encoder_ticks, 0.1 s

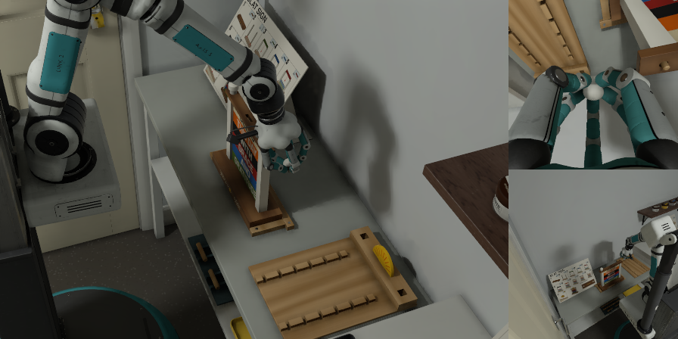R joints 15 8 122 3 32 -43, 548 -121 258, 31 -5 -95, 86 43 26, 19, tips 0 -18 145, 17 -5 146, 10 15 146, -11 14 146, -17 -5 146. Torso joints 667. Base. Camera 55 -1212 1360, 26 68 -69, 95 -32 4
2218,2141,3436,2086,2407,1561,19,0,-18,145,17,-5,146,10,15,146,-11,14,146,-17,-5,146,667,0,0,2048

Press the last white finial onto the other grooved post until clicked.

2170,2050,3492,2070,2424,1594,5,0,5,130,-17,5,120,-10,-13,120,10,-13,120,18,5,120,667,0,0,2048
